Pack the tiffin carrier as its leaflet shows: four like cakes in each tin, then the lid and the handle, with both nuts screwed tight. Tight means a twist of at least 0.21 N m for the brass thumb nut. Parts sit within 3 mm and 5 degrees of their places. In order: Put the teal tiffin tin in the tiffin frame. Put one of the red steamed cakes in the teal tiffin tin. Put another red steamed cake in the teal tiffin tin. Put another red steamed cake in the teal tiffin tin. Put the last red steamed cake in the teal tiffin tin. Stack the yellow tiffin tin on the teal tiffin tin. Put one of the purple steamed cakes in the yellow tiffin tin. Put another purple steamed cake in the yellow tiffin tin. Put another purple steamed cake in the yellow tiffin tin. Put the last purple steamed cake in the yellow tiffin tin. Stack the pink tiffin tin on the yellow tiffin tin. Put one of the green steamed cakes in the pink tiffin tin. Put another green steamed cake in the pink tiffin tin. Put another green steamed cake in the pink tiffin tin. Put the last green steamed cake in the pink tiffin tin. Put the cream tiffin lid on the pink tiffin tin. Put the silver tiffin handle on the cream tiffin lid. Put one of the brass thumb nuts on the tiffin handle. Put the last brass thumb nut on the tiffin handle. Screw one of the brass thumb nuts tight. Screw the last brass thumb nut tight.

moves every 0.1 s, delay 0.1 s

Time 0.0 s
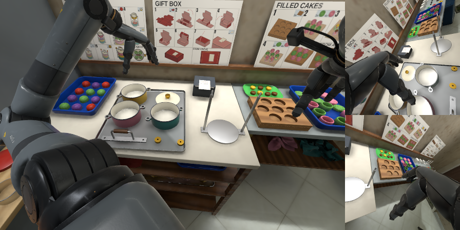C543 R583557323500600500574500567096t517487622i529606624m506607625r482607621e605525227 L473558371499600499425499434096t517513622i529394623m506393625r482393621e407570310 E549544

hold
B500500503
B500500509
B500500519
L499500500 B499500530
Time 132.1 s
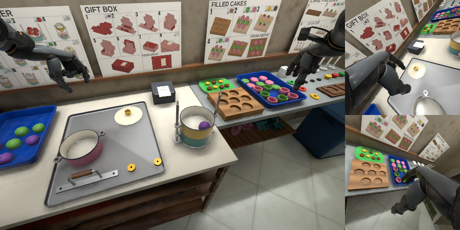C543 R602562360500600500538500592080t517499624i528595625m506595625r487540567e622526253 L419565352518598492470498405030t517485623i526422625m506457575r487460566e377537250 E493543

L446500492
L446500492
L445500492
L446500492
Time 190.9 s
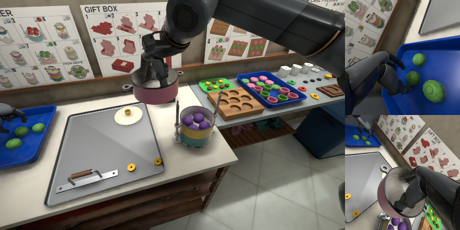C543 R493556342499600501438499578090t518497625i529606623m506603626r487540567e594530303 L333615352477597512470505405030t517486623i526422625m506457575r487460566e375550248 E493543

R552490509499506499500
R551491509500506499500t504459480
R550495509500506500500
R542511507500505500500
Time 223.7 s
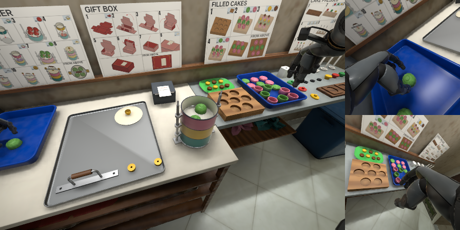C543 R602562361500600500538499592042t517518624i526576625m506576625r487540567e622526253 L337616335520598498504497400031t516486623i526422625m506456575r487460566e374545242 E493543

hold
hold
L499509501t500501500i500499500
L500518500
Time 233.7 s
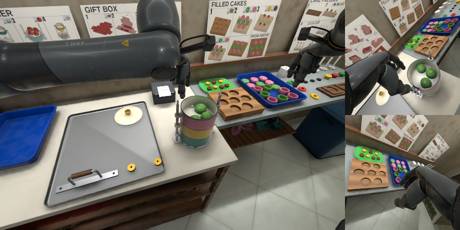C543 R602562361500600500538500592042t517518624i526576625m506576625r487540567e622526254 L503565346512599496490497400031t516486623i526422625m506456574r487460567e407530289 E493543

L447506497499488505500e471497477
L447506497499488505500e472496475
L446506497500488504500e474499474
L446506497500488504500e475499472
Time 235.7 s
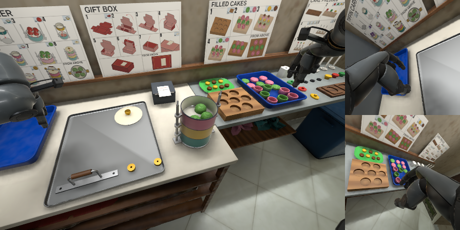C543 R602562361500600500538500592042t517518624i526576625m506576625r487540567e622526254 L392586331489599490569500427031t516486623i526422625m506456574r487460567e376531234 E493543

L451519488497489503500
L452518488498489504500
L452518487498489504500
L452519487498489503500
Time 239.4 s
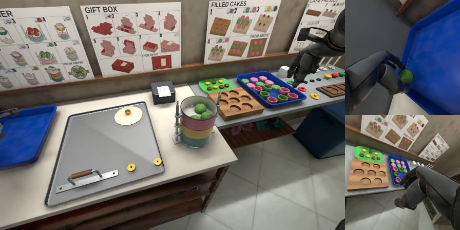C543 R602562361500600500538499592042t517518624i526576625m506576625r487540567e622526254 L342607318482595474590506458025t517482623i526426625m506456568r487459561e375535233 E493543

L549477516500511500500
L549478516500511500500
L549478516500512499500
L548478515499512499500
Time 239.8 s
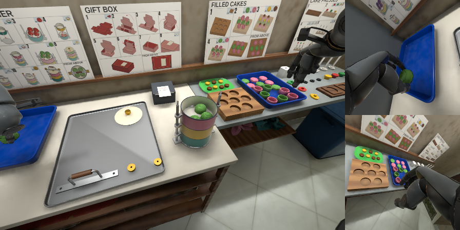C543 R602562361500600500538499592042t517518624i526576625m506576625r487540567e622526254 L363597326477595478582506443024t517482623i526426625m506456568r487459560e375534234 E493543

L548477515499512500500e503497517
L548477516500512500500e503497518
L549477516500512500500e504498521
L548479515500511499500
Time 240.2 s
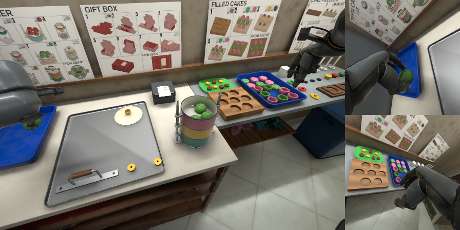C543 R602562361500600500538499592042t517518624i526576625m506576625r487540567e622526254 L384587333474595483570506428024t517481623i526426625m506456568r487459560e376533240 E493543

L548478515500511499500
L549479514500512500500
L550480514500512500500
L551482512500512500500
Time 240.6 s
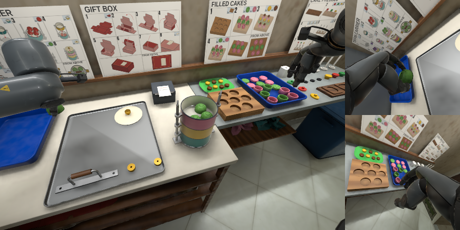C543 R602562361500600500538499592042t517518624i526576625m506576625r487540567e622526254 L405578340471595487556506417024t517481623i526427625m506456568r487459560e379532251 E493543

L552484511500512500500e514495530
L552487509500513500500e515494528
L553489507500513499500e517496528
L554491506500513499500e519498529
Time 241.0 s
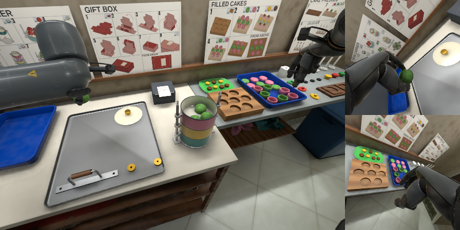C543 R602562361500600500538499592042t517518624i526576625m506576625r487540567e622526253 L427571345469595493540506408024t517481623i526427625m506456568r487459560e384531264 E493543

L554493505500513500500e521499529
L555494504500513500500e523498528
L554493504500512499500e525496526
L554493504500512499500e527496525
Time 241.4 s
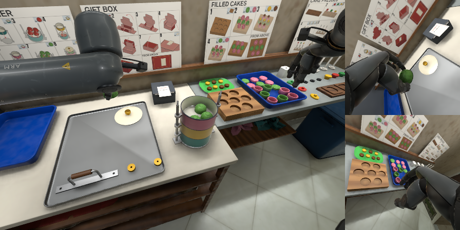C543 R602562361500600500538499592042t517518624i526576625m506576625r487540567e622526253 L455567348468595499518505402024t517481623i526427625m506456568r487459560e396530280 E493543

L554494504500513500500e529497524
L554494504500513500500e530496522
L554494504500513499500
L554494504501513499500t500496500
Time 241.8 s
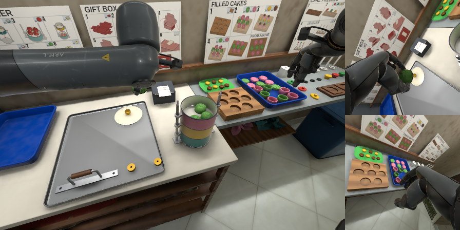C543 R602562361500600500538499592042t517518624i526576625m506576625r487540567e622526254 L475565351469595504502505400024t517481623i526427625m506456568r487459560e407528288 E493543

L554494504501513499500
L554494504500513500500
L553498504500513500500e536497512
L545513504501511499500e528502509
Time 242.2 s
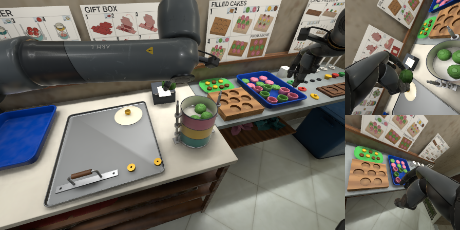C543 R602562361500600500538499592042t517518624i526576625m506576625r487540567e622526254 L500562353470595510482505402023t516481623i526427625m506456568r487459560e422528296 E493543

L534530503501508499500
L518543502500505499500
L505546501
L499532500
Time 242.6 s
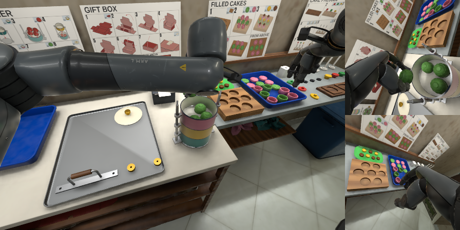C543 R602562361500600500538500592042t517518624i526576625m506576625r487540567e621526254 L515573355472595514470505405023t516481623i526427625m506456568r487459560e432532300 E493543

L499513500
L499503499
hold
L499500500
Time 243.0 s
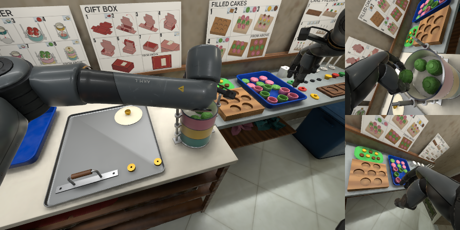C543 R602562361500600500538500592042t517518624i526576625m506576625r487540567e622526254 L515582354472595514470505405023t516481623i526427625m506456568r487459560e432536301 E493543

hold
L500502500
L500511500501500501500
L500521500502500501500
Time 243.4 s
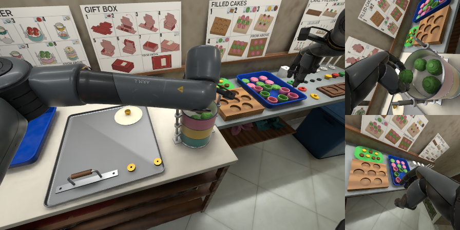C543 R602562361500600500538500592042t517518624i526576625m506576625r487540567e622526253 L515582354473595514470505405023t516481623i526427625m506456568r487459560e432536301 E493543

L500524500502500500500e499507501
L500522500
L500516500
L500510499
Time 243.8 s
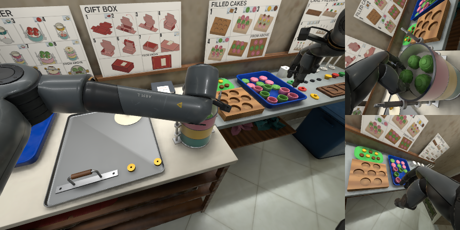C543 R602562361500600500538500592042t517518624i526576625m506576625r487540567e622526253 L515593355472595516470507405023t516481623i526427625m506456568r487459560e432541302 E493543

L500505500
hold
hold
hold
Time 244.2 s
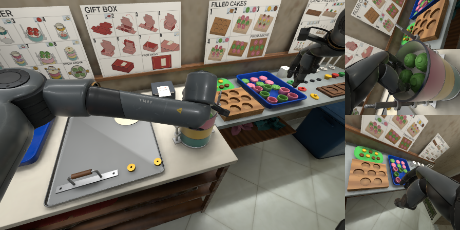C543 R602562361500600500538500592042t517518624i526576625m506576625r487540567e622526254 L515595355472595516470507405023t516481623i526426625m506456568r487459560e432541302 E493543

Lt500499500i500501500
Lt500501500i500499500
Lt500502500i500499500
Lt500502500i500498500
Lt500503500i500497500
Lt500504500
hold
Lt501503500
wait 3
Lt501495500i500505500m500500507r500501507
hold
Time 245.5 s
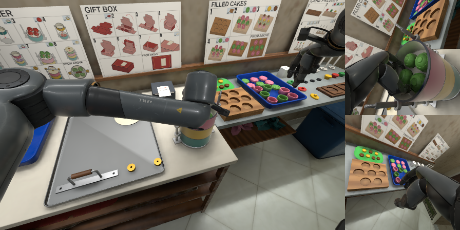C543 R602562361500600500538500592042t517518624i526576625m506576625r487540567e622526254 L515595355472595516470507405030t516486623i526423625m506456568r487459560e432541302 E493543

Lt501495500i500505500
Lt501498500i500501500r500500501
Lt501496500i500504499m500500498r500500498
Lm500500497r500500497
L500500499t501495500i500505500m500500497r500500497
L501500498i500504500m500500497r500500497
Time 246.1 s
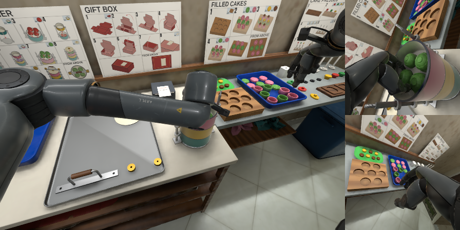C543 R602562361500600500538499592042t517518624i526576625m506576625r487540567e622526254 L515595355472595516470507405026t516484623i526426625m506456573r487460565e432541302 E493543

Lm500500497r500500497
Li500505499m500500497r500499498
L500500499
hold
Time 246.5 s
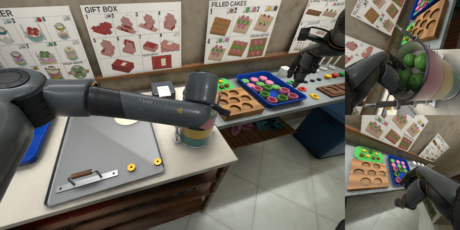C543 R602562361500600500538500592042t517518624i526576625m506576625r487540567e622526254 L515595354472595516470507405025t516482624i526427625m506456569r487459561e432541302 E493543

hold
Lt500498500i500502500
Lt500501500i500499500
hold
Lt500502500i500498500
Lt500503500i500498500
Lt500503500i500497500
Lt500504500
hold
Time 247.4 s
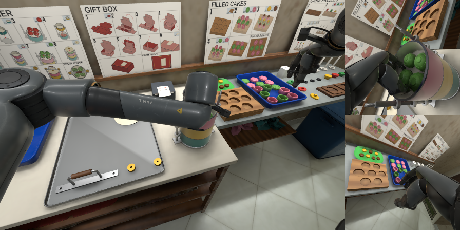C543 R602562361500600500538500592042t517518624i526576625m506576625r487540567e622526254 L515595354472595516470507405030t516486624i526423625m506456568r487459561e432541302 E493543

hold
Lt501502500
hold
Lt501501500
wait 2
R499500500 Lt501500500
R497500501501500502500
R492499503502500505500
R486499506503500508500 Lt500499500
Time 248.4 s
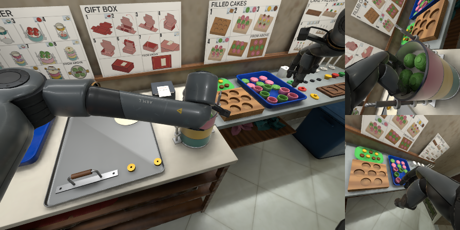C543 R601562361499600501538499592042t517518624i526576625m506576625r487540567e622526253 L515595354472595516470507405033t516488624i526423625m506456568r487459561e432541302 E493543

R479498508505500512500
R474497510507501516500
R469493511508501519500
R465489512509502523500
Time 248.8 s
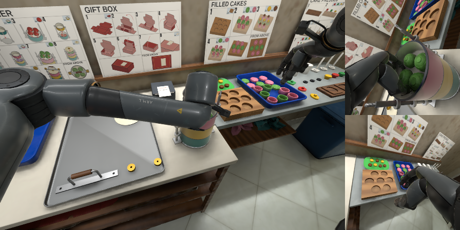C543 R592561364482598508539500592042t517518624i526576625m506576625r487540567e622526254 L515595354472595516470507405032t516488624i526423625m506456568r487459561e432541302 E493543

R463485514510504527500
R463480514510505531500 Lt501499500
R463473515510507536500
R468467516510509540500
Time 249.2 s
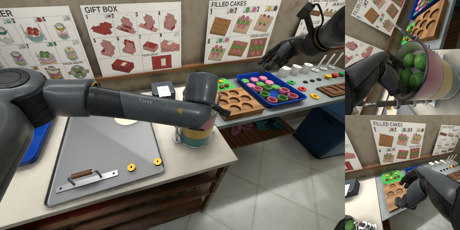C543 R575554370446582522543504590042t517518624i526576625m506576625r487540567e622526254 L515595354472595516470507405032t516488624i526423625m506456568r487459561e432541302 E493543

R475461517509511543500 Lt500499500
R485457517507514546500
R497454519505517551500
R511455520503520556500 Lt500499500
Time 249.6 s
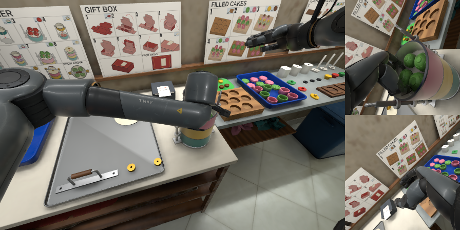C543 R563536378414532541549524584042t517518624i526576625m506576625r487540567e622527254 L515595354472595516470507405032t516487624i526423625m506456568r487459561e432541302 E493543

R524460519499521561500
R533469518493520565500 Lt500499500
R536480516488517569500
R534491514485514571500
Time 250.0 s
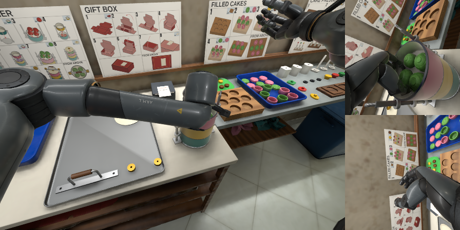C543 R574515388442456569524572566042t517518624i526576625m506576625r487540567e622528255 L515595354472595516470507405031t516487624i526423625m506456568r487459561e432541302 E493543

R531501512485512569500
R529511511483511569500
R525520509482511568500
R520527507482512566500
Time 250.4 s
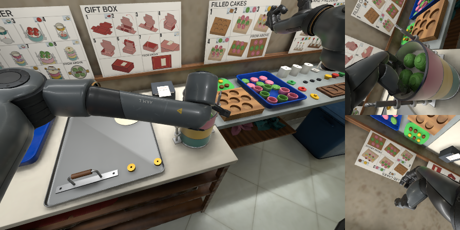C543 R590517394510452587450573546042t517518624i526576625m506576625r487540567e622529257 L515595354472595516470507405031t516487624i526423625m506456568r487459561e432541302 E493543

R514533504482513565500
R507537501482514563500
R502539499482515561500e498499504
R497538497481516559500e498498504
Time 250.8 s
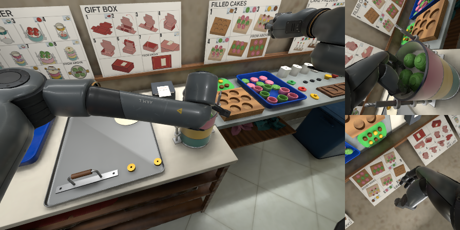C543 R596531396547502588414523545042t517518624i526576625m506576625r487540567e622529259 L515595354472595516470507405031t516487624i526423625m506456568r487459561e432541302 E493543

R494535494481518557500e498498504
R495533493480521552500e498498505 Lt501500500
R500526493481523545500 Lt500501500
R505518493481524536500
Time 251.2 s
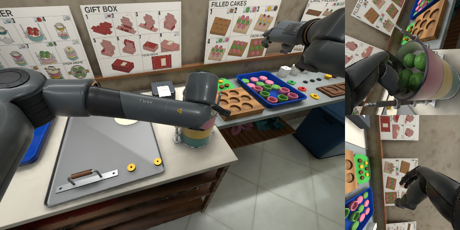C543 R595549394538566565433471569042t517518624i526576625m506576625r487540567e621528261 L515595354472595516470507405031t516487624i526423625m506456568r487459561e432541302 E493543

R508512491481523527500
R508506490482520520500
R506503489483516515500
R504501488485513512500
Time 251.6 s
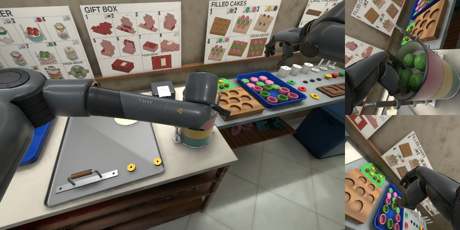C543 R597557389518593532475473593042t517518624i526576625m506576625r487540567e620528265 L515595354472595516470507405031t516487623i526423625m506456568r487459561e432541302 E493543

R501501488487510510500
R500500489489508508500
R498499490490506507500
R497499492492504505500
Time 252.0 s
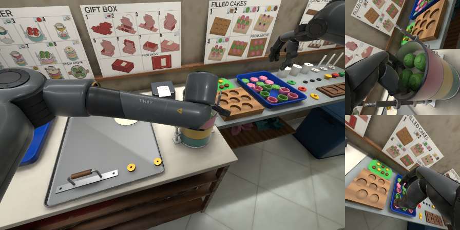C543 R598557383506599510493491599042t517518624i526576625m506576625r487540567e619527267 L515595354472595516470507405031t516487623i526423625m506456568r487459561e432541302 E493543

R497500494494503503500
R499500496497502502500
hold
hold
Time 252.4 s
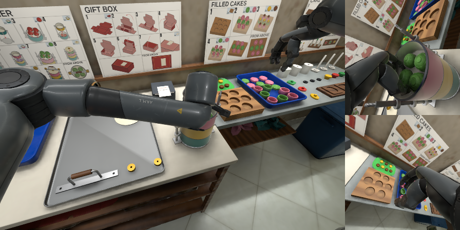C543 R596557380500600500499500600042t517518624i526576625m506576625r487540567e619526268 L515595354472595516470507405031t516487623i526423625m506456568r487459561e432541302 E493543

hold
L499480500
L499459500
L500448499t500499500i500499500m500500503r500501502
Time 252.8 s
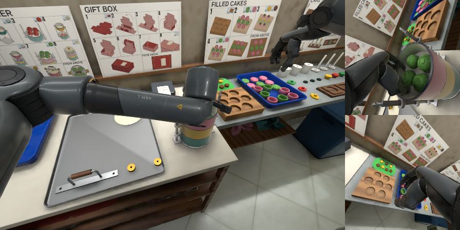C543 R596557380500600500498500600042t517518624i526576625m506576625r487540567e619526268 L515589354472595516470507405032t516487623i526423625m506456568r487459561e432540301 E493543

R496499500 L500447499t501499500m500500505r500501504e502474495
R478501503500498500500 L500447500m500500505r500501504e503473494
R459503507500495500500 L500448500r500500503e505476494
R448505509500494500500 L499448500m500500502
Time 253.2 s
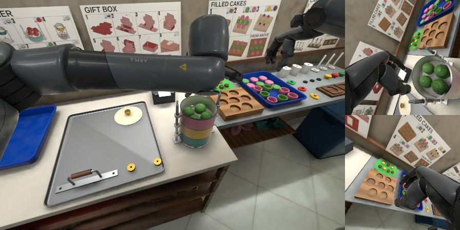C543 R587558381500600500495500600042t517518624i526576625m506576625r487540567e617526272 L515563354472595516470507405031t517487623i526422625m506456574r487460566e432527299 E493543

R445506509500494500500 L499448500
R446506509500493500500 L499448499
R447507508500493500500 L497449498
R447507508500494500500 L486455494499497499500e497480491
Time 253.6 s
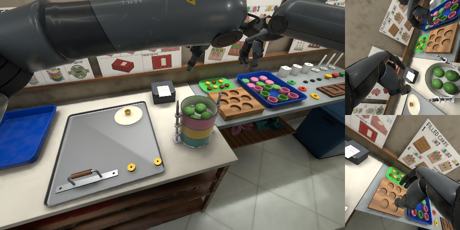C543 R567560384500600500486500599042t517518624i526576625m506576625r487540567e614526279 L515543354472595516470507405031t517487623i526422625m506456575r487460566e435520297 E493543

R446507509500494501500 L473465490499492497500e484485490
R446507509500494501500 L460480486498489495500e471494490
R446507508501494500500 L452493483497487494500e462501489
R447508507501493500500 L450499482497486494500e459504486
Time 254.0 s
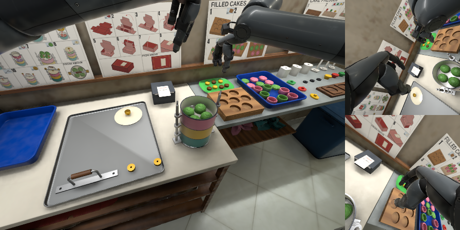C543 R543564388500600499477501597042t517518624i526576625m506576625r487540567e606527291 L502531349476596511482506402031t517486623i526422625m506456575r487460566e428515293 E493543

R447511505501493500500 L451500482498486494500e459499480
R448514503500494500500 L451500481498486494500e458494473
R449515501500494501500 L451500481498486494500e460497471
R449518499501494501500 L450500480498486494500
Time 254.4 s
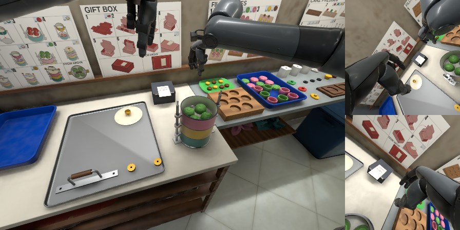C543 R520569389500600499468501595042t517518624i526576625m506576625r487540567e595528301 L480531340484599504503505400031t517486623i526422625m506456575r487460566e410514284 E493543

R450521497501494500500 L450501481498487493500
R451523495500494500500 L450501481499487493500
R452524494500495501500 L451502482499486494500
R452525493501494501500e472509514 L456508483499487495500
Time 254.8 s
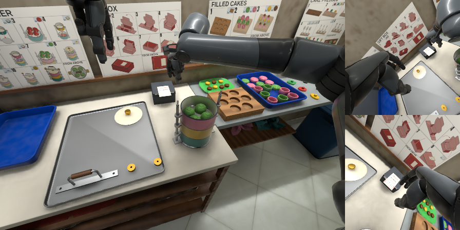C543 R498578387500600499459500591042t517518624i526576625m506576625r487540567e583532309 L459531331494600501523502403031t517486623i526422625m506456575r487460566e394517270 E493543

R452525493501494500500e470508512 L464513486499490496500
R452525494501494500500e467511512 L479510492
R452525494500495501500e467514510 L493504497499498499500
R454525494500495501500e466515508
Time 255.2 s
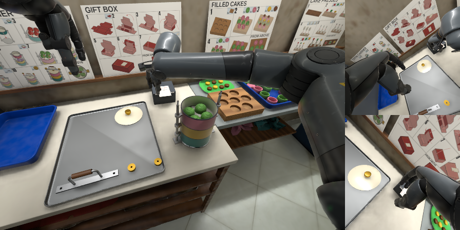C543 R477589384500600500452500587042t517518624i526576625m506576625r487540567e570536315 L447535326499600500535500406031t517486623i526422625m506456575r487460566e385521257 E493543

R454525494500494500500e464514505
R452524493501494500500e459515504
R452525493501495501500e460516501
R459529494501495501500
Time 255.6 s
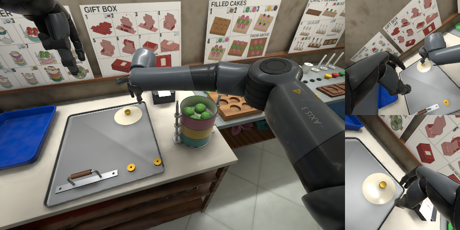C543 R453602381500600500444500583042t517518624i526576625m506576625r487540567e548545318 L447534326500600499536500407031t517486623i526422625m506456575r487460566e385520257 E493543

R467531496501496500500
R482520498
R495506499
R501500500
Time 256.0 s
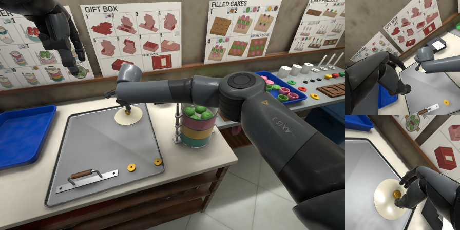C543 R444610379500600500441500581042t517518624i526576625m506576625r487540567e539550316 L447535326500600499536500407031t517486623i526422625m506456575r487460566e385520256 E493543

R501500500500500501500
hold
hold
Re498489499 Le500500500
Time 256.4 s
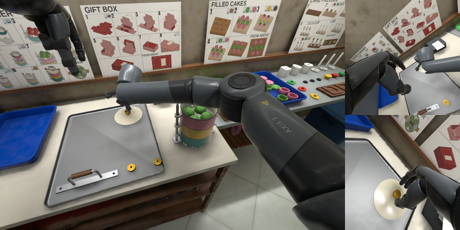C543 R444610379499600500441499581042t517518624i526576625m506576625r487540567e539550316 L447535326500600499536500407031t517486623i526422625m506456575r487460566e385520257 E493543

Re496478498
Re493475497
R500499500e492478496
Re491482496
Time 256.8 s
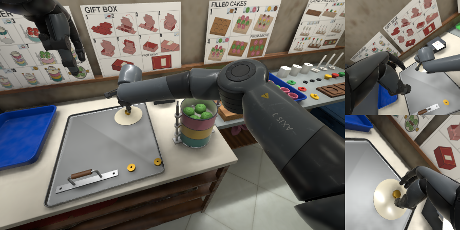C543 R444610379499600500441499581042t517518624i526576625m506576625r487540567e537543316 L447535326500600499536500407031t517486623i526422625m506456575r487460566e385520257 E493543

hold
hold
hold
R501508500
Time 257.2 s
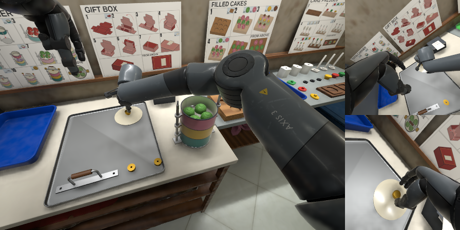C543 R444610379499600500441499581042t517518624i526576625m506576625r487540567e535538315 L447535326500600499536500407031t517486623i526422625m506456575r487460566e385520257 E493543

R500516500
R500518499
R500513500e498506500
R501507500e497501500
